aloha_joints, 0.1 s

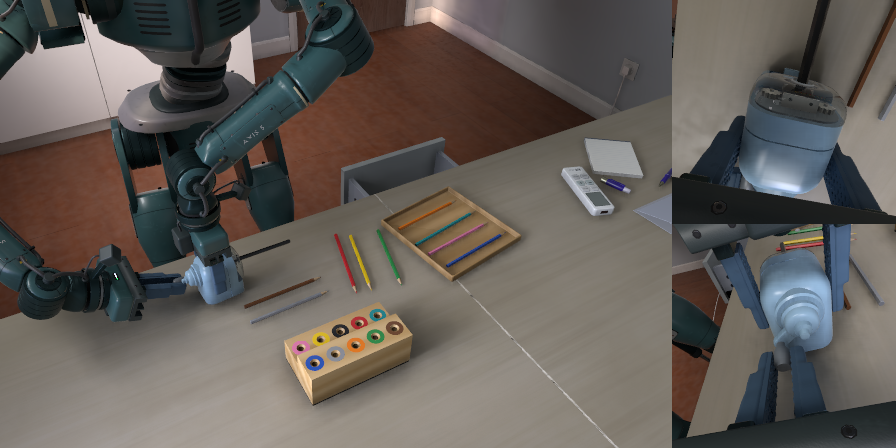R joints 38 51 -72 82 -44 59 -107, 383 -144 37, -14 90 -42, 99 15 -1, 14. L joints 86 -7 -120 78 92 -61 5, 395 -84 48, 1 1 -100, 99 16 1, 61. Torso joints 408. Base. Camera 1124 -171 762, -70 31 -65, 40 92 0
[1.504, -0.119, -2.089, 1.369, 1.598, -1.062, 0.089, 0.55, 0.659, 0.890, -1.252, 1.429, -0.760, 1.026, -1.869, 0.12, 0.408, 0.000, 0.000, 0.000]

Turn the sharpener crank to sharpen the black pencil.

[1.501, -0.122, -2.096, 1.366, 1.591, -1.059, 0.098, 0.40, 0.721, 0.965, -1.273, 1.550, -0.744, 1.010, -1.793, 0.11, 0.407, 0.000, 0.000, 0.000]
